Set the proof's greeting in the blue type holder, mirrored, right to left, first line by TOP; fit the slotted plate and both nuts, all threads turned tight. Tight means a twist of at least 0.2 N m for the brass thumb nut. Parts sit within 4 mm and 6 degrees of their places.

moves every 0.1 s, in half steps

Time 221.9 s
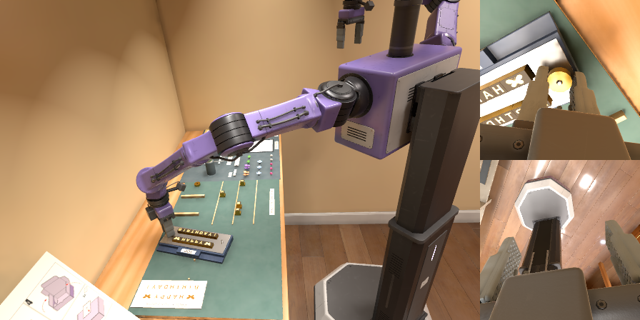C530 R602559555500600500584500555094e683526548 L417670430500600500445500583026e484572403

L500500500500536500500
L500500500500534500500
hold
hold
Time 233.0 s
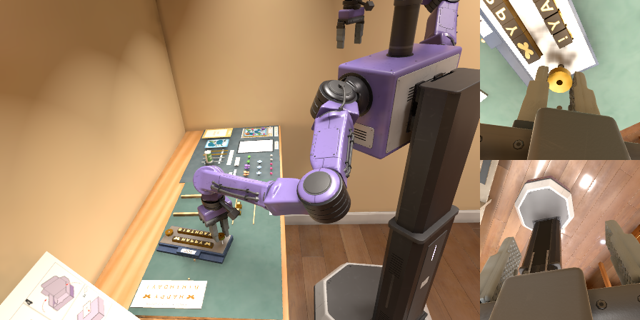C530 R602559555500600500584500555094e683526548 L464665415500600500584500554026e530594365

L502504499
L504508499
L502512499
L502512499
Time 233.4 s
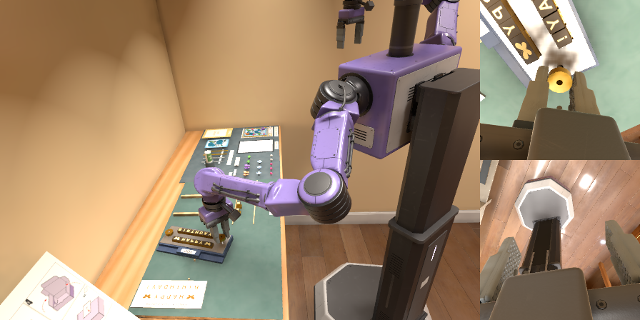C530 R602559555500600500584500555094e683526548 L464667414500600500584500554026e530594366

L500512500
L500512500
L500512500
L500510500
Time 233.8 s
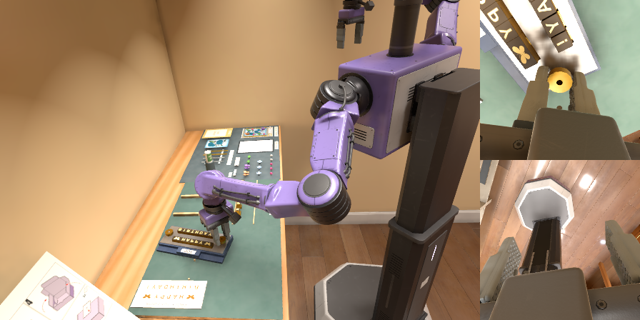C530 R602559555500600500584500555094e683526548 L464669415500600500584500554026e530595366

hold
hold
hold
L500500500500538500500
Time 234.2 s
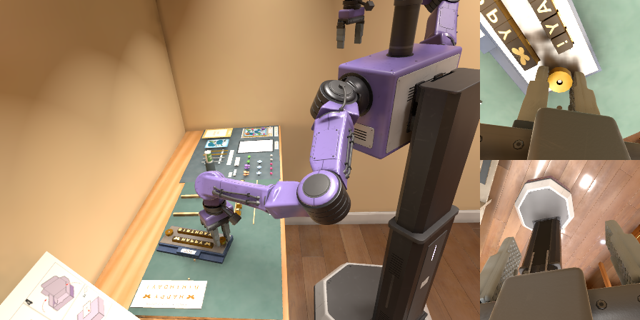C530 R602559555500600500584500555094e683526548 L464669415500600500585500553026e530596366

L500500500500576500500
L500500500500610500500
L502500499500626500500
L502500499500634500500
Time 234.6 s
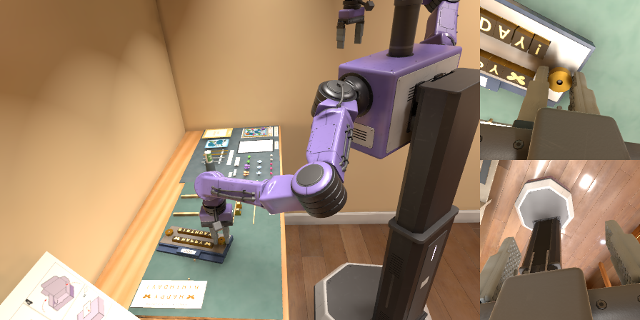C530 R602559555500600500584500555094e683526548 L464670415500600500600500496026e527589365

L502500499498638501500
L502500499498638501500
L502500499498638501500
L502500499500636500500
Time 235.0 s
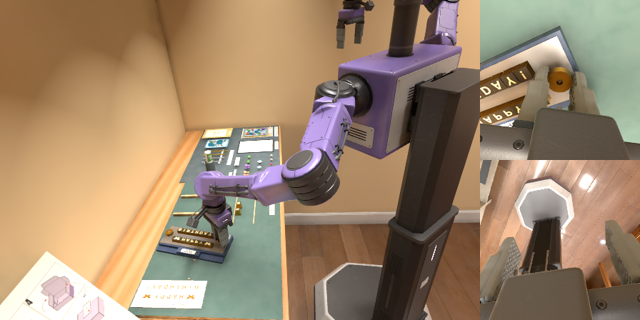C530 R602559555500600500584500555094e683526548 L464670415500600500550500413026e523581365

L502500499500636500500
L504500499500638500500
L504500499500638500500
L504500499498638501500
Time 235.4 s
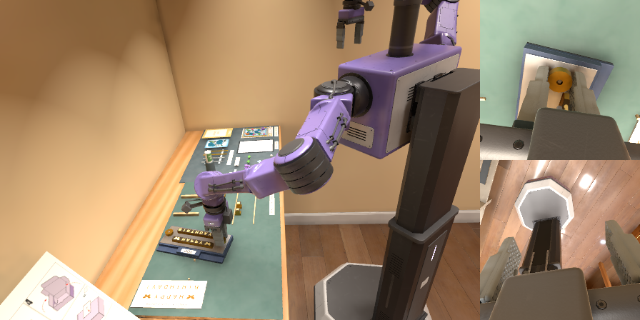C530 R602559555500600500584500555094e683526548 L464670415500600500464500407026e519575366

L504500499498636501500
L504500499500638500500
L504500499497638499500
L503500497497638499500
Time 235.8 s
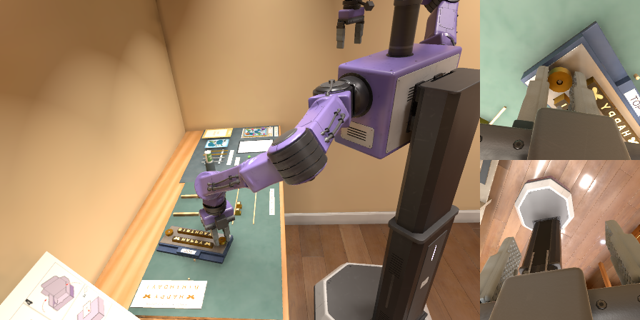C530 R602559555500600500584500555094e683526548 L464670415500600500404500470026e517570367

L501500497498636501500e483470511
L501500497500636500500
L501500497498638501500
L501500497498638501500
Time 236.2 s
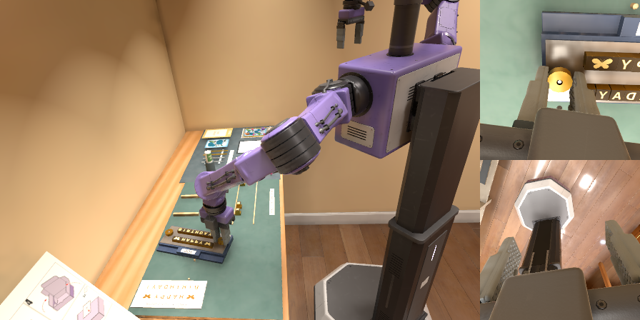C530 R602559555500600500584500555094e683526548 L464670415500600500417500556026e514565369

L501500497498638501500
L501500497500636500500
L501500497500634500500
L499500498498616501500
